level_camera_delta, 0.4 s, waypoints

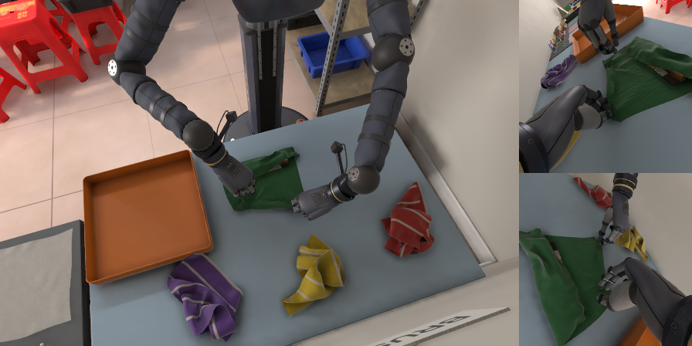R -73 787 360, -2 100 4, 81 4 -58, 12, tips 15 33 125, 24 61 126, 7 60 126, -10 40 66, -21 39 60. L 109 826 310, -4 99 12, 96 0 29, 0, tips 20 -53 122, 23 -69 125, 6 -55 124, -10 -43 56, -22 -42 50. Base. Camera 847, -3 89 45, 100 3 0

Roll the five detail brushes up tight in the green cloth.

R500508508503525503488t501510497i499493498m500494497r500500497l500500498 L500500500t497493497i500503499m500505497r500500500l501501501 B500500500
